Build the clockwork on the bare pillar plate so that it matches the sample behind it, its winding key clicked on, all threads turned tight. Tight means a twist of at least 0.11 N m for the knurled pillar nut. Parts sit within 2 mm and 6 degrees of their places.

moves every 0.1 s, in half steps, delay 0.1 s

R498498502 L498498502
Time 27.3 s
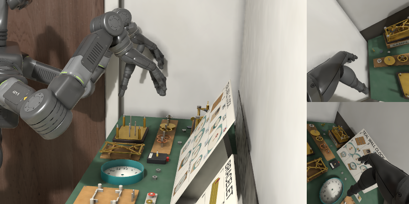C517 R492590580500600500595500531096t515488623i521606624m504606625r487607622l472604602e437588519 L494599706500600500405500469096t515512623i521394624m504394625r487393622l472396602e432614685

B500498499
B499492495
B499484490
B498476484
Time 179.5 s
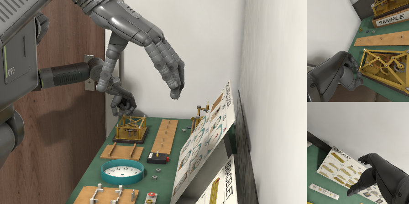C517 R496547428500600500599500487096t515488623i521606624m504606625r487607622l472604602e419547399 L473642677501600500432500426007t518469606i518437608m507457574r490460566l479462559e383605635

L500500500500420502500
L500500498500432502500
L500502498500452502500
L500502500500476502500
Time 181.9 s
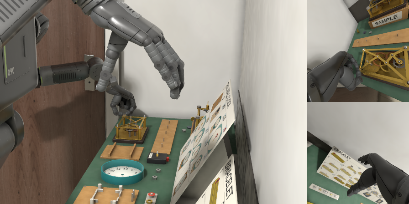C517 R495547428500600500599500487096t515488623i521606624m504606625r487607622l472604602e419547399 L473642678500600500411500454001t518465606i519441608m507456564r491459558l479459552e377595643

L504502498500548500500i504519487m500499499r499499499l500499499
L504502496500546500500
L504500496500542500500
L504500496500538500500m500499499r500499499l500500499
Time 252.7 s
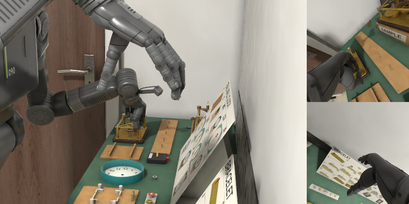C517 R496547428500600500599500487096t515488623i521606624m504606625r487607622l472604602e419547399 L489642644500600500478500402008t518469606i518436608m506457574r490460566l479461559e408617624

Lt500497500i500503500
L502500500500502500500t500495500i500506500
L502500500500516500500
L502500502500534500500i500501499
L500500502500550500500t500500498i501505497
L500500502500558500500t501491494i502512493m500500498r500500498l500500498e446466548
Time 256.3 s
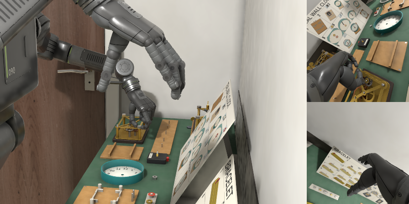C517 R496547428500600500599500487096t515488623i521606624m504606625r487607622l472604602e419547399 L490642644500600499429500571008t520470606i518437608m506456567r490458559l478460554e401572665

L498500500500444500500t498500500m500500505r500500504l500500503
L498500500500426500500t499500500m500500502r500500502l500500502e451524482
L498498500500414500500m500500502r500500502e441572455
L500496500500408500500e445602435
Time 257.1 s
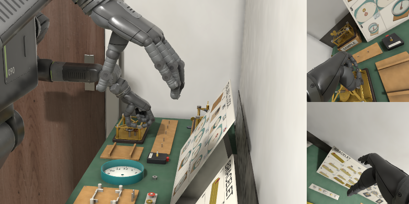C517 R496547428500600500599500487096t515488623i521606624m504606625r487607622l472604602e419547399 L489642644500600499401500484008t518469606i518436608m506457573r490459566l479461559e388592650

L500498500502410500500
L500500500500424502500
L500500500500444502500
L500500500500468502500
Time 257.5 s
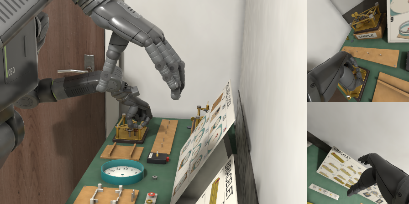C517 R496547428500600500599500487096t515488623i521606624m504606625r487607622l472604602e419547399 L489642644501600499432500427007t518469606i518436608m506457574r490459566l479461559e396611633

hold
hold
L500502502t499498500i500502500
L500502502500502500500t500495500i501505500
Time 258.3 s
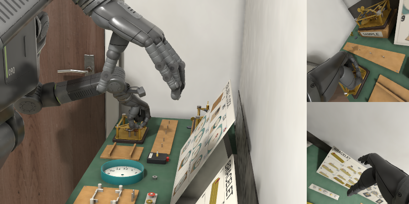C517 R496547428500600500599500487096t515488623i521606624m504606625r487607622l472604602e419547399 L489642644500600500432500427002t518466607i518440609m506457574r490459566l479461559e394609634

L502500500500544500500t502484490i504516489m500500497r500500497
L502500500500548500500t502482489i504518488m500500497l501500497
L502500500500552500500t501481489i504519488m500500497r500500497
L502500500500554500500m500500497r500500497l501499498e482444553
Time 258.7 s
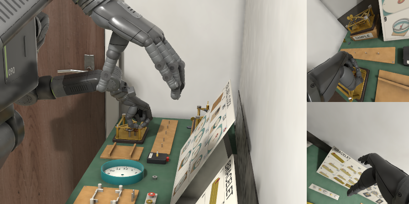C517 R496547428500600500599500488096t515488623i521606624m504606625r487607622l472604602e419547399 L489642644500600500413500450002t519466606i518440608m506457571r490459563l479461557e390602642

L502500500500556500500i504520487m500500497l500500498
L502500498500554500500t500481488m500500497r500500497l500500498
L502500498500552500500
L502500498500552500500m500500497r500500497l500499498
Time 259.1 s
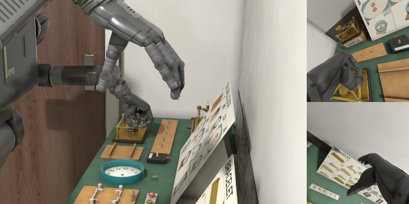C517 R496547428500600500599500487096t515488623i521606624m504606625r487607622l472604602e419547399 L489642645500600500401500485002t521465606i518441608m506457568r490460560l479460554e388590652

L502502498500548500500
L502500496500544500500t497481488m500500497r500499498l500499498
L502500496500536500500
L502500498500530500500
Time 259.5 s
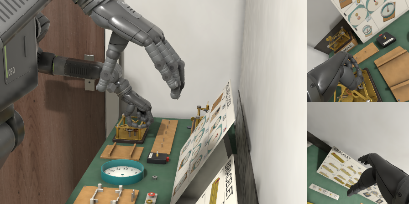C517 R496547428500600500599500487096t515488623i521606624m504606625r487607622l472604602e419547399 L490642645500600500401500513001t522465606i518441608m506457565r490459558l479459553e390582658

L502500498500518500500m500499499r499499499l500499499
hold
hold
Lm500499499r500499499
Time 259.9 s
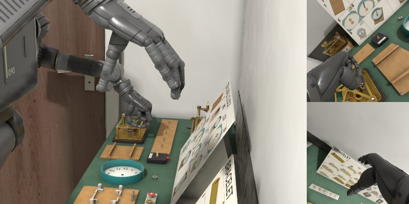C517 R496547428500600500599500487096t515488623i521606624m504606625r487607622l472604602e419547399 L490642644500600500403500526002t522465606i519441608m506455563r490458556l478458551e392578660

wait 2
L502502498500516500500
L502502498500528500500
L502500500500526500500
hold
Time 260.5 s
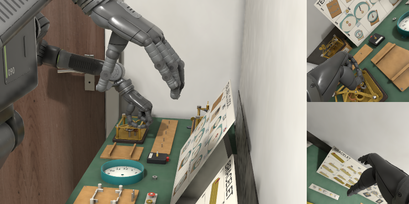C517 R496547428500600500599500487096t515488623i521606624m504606625r487607622l472604602e419547399 L490642644500600500407500538002t522465606i519441608m506455562r490457556l478458551e394576662

Lt495481488i504520486
hold
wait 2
Lt496485491i503516489
L502500500t498495497i501506497
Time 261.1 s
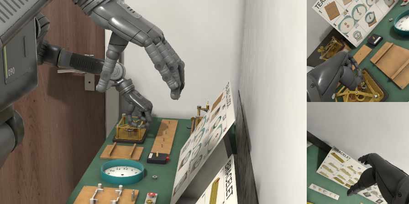C517 R496547428500600500599500487096t515488623i521606624m504606625r487607622l472604602e419547399 L490642644500600500408500539002t522465607i518441608m506455562r490457556l478458551e394576662

L502498500t500501500i500499500
L502496500t500502500
L502484502t500503500i499497500
L502474496t500503501i499497500
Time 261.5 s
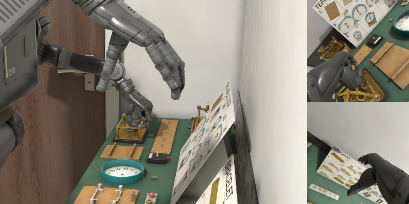C517 R496547428500600500599500487096t515488623i521606624m504606625r487607622l472604602e419547399 L490641644500600500408500539004t522467606i518440609m506455562r490457556l478458551e394575662

L504472476500506500500t499506500i499494500m500501502r500501501l500501501e507484509
L510478451500514500500t498505500i500494500m500501506r500503503l500500503
L516486423500522500500t497504499i500496499m500502507r500502506l500501503
L520494405500528500500t497501500m500501507r500501504l501502506
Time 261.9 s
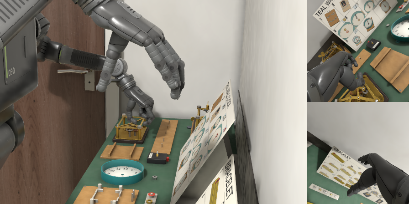C517 R496547428500600500599500487096t515488623i521606624m504606625r487607622l472604602e419547399 L491637636500600500411500546012t520472606i518434608m506456567r490460559l478459553e397573664

L523498391500536500500m500500506r500500503
L523500387498540500500t498500500r500500502l500500503
L521498389498542500500m500499503r500500502l500500502e582492504
L518498395500542500500r500500502e570536483
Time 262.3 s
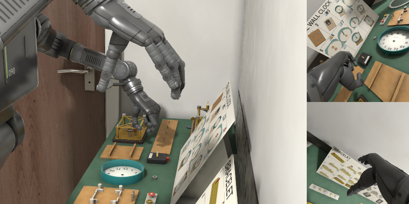C517 R496547428500600500599500487096t515488623i521606624m504606625r487607622l472604602e419547399 L495637615500600500426500567012t517472606i518433608m506456573r490460563l478460558e412569666

L520498393500542500500m500500501r500500502e563570467
L521500387498544500500r500500502l501500501e566588453
L521500385498546500500r500500502
L521500385498544500500
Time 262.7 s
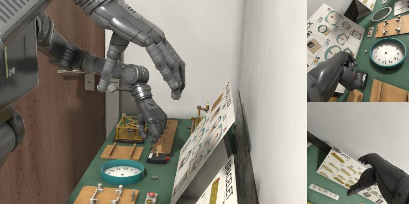C517 R496547428500600500599500487096t515488623i521606624m504606625r487607622l472604602e419547399 L499637593500600500449500586012t517473606i518433608m506456574r490460565l479461559e425584658

L523510389498540500500
L520524397500536500500
L514538421500528500500
L508544450500520498500
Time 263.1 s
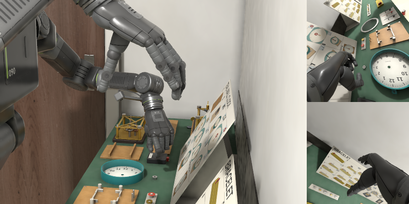C517 R496547428500600500599500487096t515488623i521606624m504606625r487607622l472604602e419547399 L503641574499600501472499596012t517473606i518433608m506456574r490460566l479460559e439596644

L504538476498512498500
L500526494498508500500
L500512502
hold
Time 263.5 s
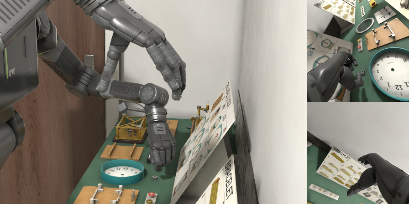C517 R496547428500600500599500488096t515488623i521606624m504606625r487607622l472604602e419547399 L504647570500600500479500598012t517473606i518433608m506456574r490460566l479460559e440599641

hold
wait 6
L498498500e494508494
Le484526477
Le477544462
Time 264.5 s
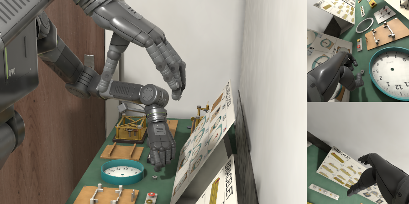C517 R496547428500600500599500487096t515488623i521606624m504606625r487607622l472604602e419547399 L504647570500600500478500598012t517473606i518433608m506456574r490460566l479460559e440600640

Le474550452
Le474550446
Le477546440
Le479542438
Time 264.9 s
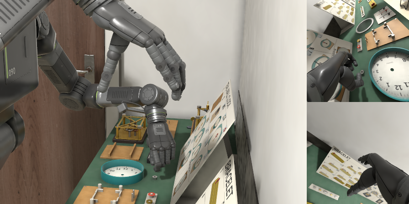C517 R496547428500600500599500487096t515488623i521606624m504606625r487607622l472604602e419547399 L504647570500600499478500598012t517473606i518433608m506456574r490460566l479460559e434611629

hold
hold
hold
L500500504
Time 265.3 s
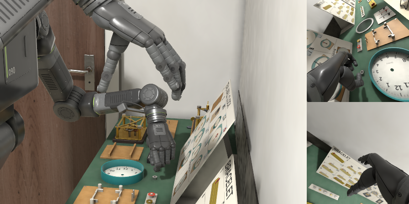C517 R496547427500600500599500487096t515488623i521606624m504606625r487607622l472604602e419547399 L504647570500600500478500598012t517473606i518433608m506456574r490460566l479460559e433614624

L502512504
L504526504
L502534502e491510489
L502536502500500498500
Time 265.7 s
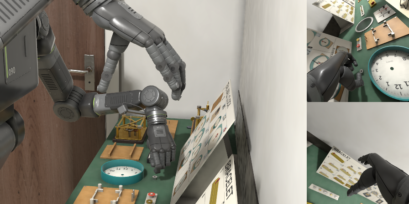C517 R496547428500600500599500487096t515488623i521606624m504606625r487607622l472604602e419547399 L504651571499600500478500598012t517473606i518433608m506456574r490460566l479460559e432614623

L500530502
L498522502
hold
hold
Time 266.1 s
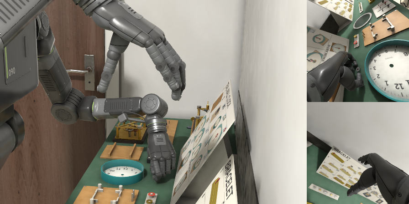C517 R496547428500600500599500487096t515488623i521606624m504606625r487607622l472604602e419547399 L504656571500600500478500598012t517473606i518433608m506456574r490460566l479460559e431615622

hold
Lt500497500i500503500
Lt500495500i500505500
hold
Li500505500
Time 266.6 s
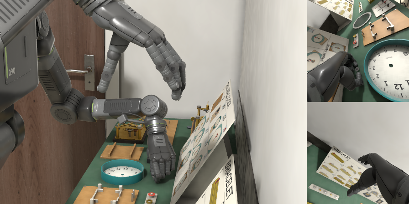C517 R496547428500600500599500487096t515488623i521606624m504606625r487607622l472604602e419547399 L504656571500600500478500598007t517469606i518437608m506456574r490460566l479460559e431615622

Li500505500
Lt500499500i500505500
Lt500501500i500501500
Lt500499499i500502499m500500499r500500499l500500499
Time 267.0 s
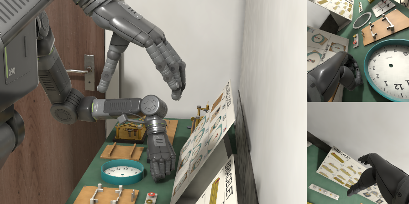C517 R496547428500600500599500487096t515488623i521606624m504606625r487607622l472604602e419547399 L504656571500600500478500598004t517468607i518441608m506456574r490460566l479460559e431615622

Lt501498498i501502498m500500497r500500497l500500497
L500492502
L500482502500498500500t501496498i501504498m500500497r500500497
L500470502500492500500t500497499m500500497r500500497l500500498
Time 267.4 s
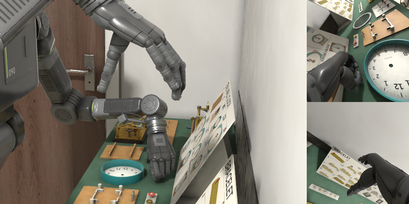C517 R496547428500600500599500487096t515488623i521606624m504606625r487607622l472604602e419547399 L504655571500600500478500598003t518467605i519441607m506456571r490460563l479460557e431615622

L500460502500486500500m500500497l500500498
L498450506500476500500m500500497r500500497l500499498
L495442512500466500500m500500497l501499498
L488438521500458500500
